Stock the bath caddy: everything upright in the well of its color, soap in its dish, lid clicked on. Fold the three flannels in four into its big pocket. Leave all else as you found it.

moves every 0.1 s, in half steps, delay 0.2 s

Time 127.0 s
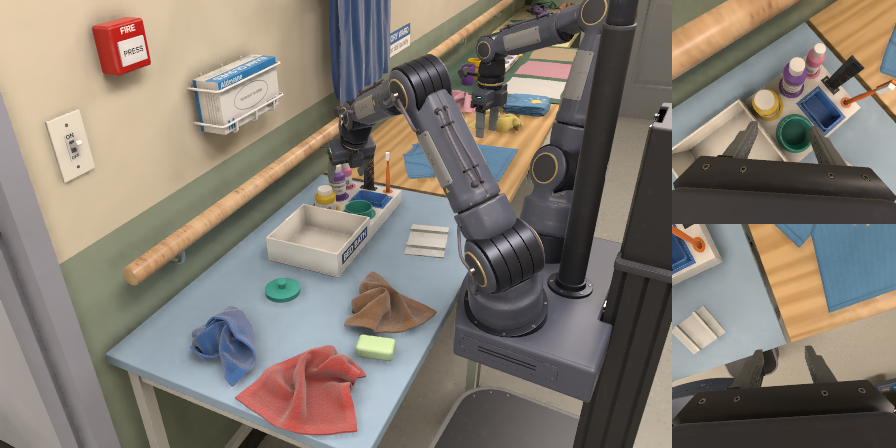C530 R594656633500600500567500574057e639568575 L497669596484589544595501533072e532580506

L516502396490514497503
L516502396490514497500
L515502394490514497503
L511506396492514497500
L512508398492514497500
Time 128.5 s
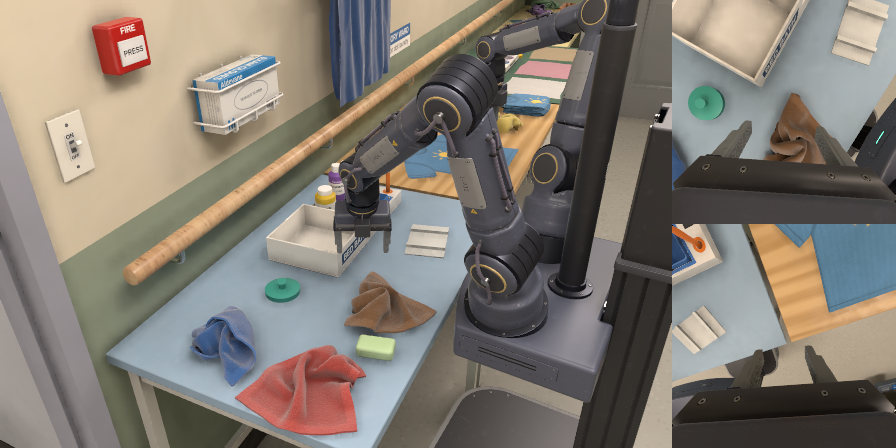C530 R594656633500600500567500574057e639568575 L505677517500596527600501495089e541569454

L508516397494514500500
L509516399494514500500
L509518401492514501500
L508520404492514501500
L506524420494510500500
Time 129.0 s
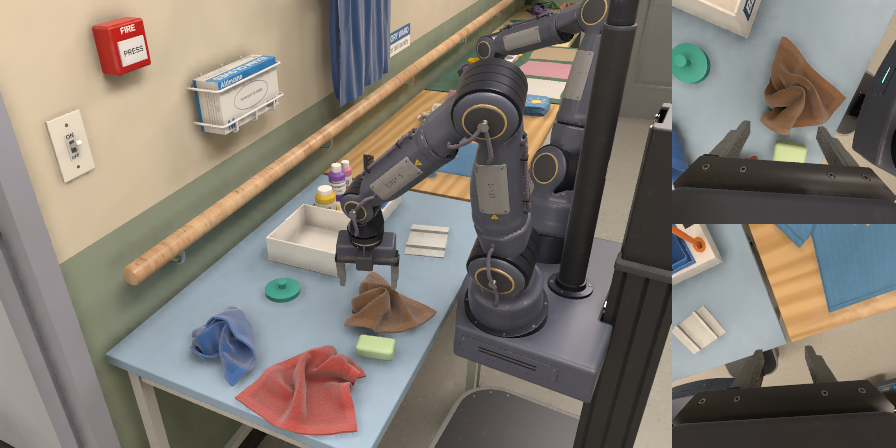C530 R594656633500600500567500574057e639568575 L508682491503598521598501482093e551569446

L505530433496506500503
L506534450496504500500
L505534464
L503528475
L500518485
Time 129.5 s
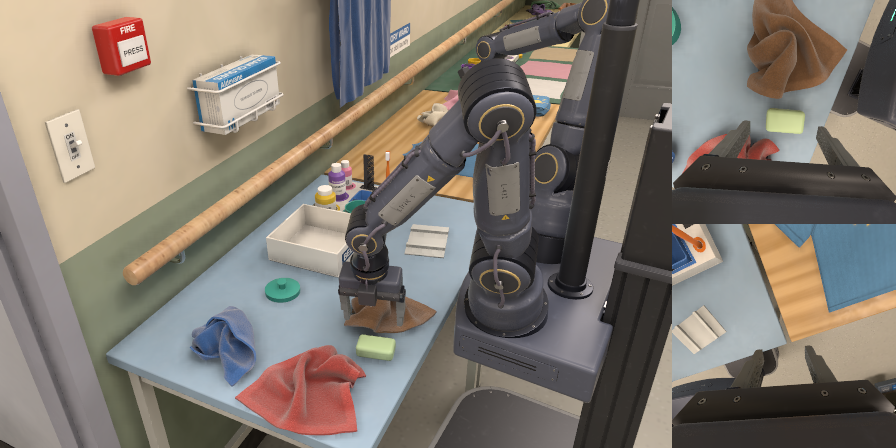C530 R594656633500600500567500574057e639568575 L509689475504598517597500476093e549569446

L501508493
L501502497
hold
hold
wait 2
L501500502
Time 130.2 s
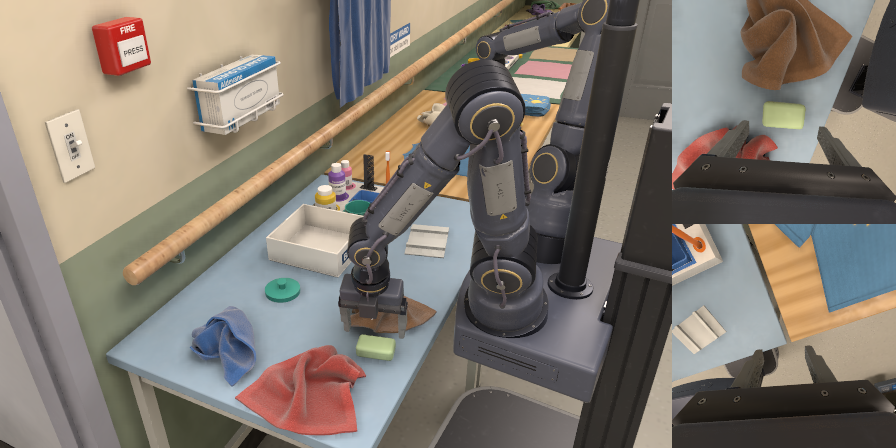C530 R594656633500600500567500574057e639568575 L509692473504598517597500476096e547569447

hold
hold
L502500499
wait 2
L500504500
L501512502500500500496
L502522504
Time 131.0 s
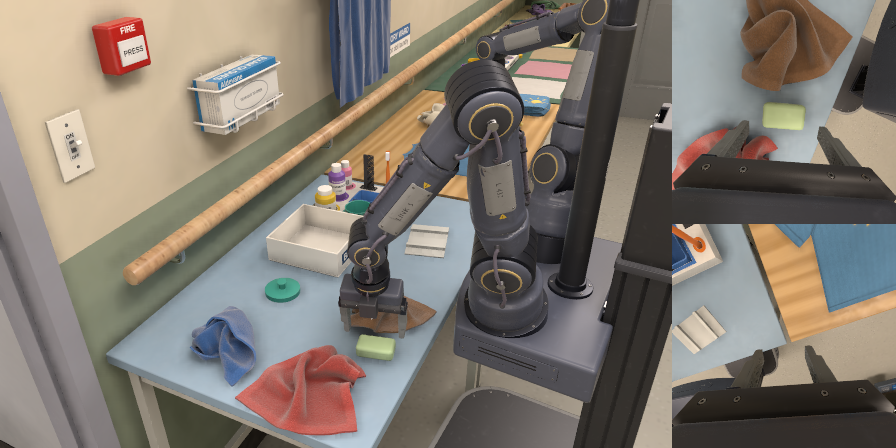C530 R594656633500600500567500574057e639568575 L509693473504598517597500476096e546569447

L502528506500502500494
L502534506
L503538507
L502534506
L502528504
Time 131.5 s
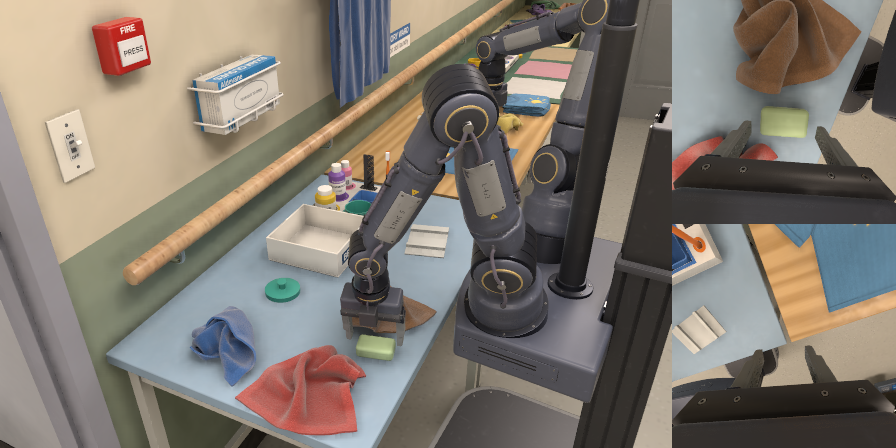C530 R594656633500600500567500574057e639568575 L509700475505598517597500476090e536572450

L502520504
L502512504
hold
L502500499
hold
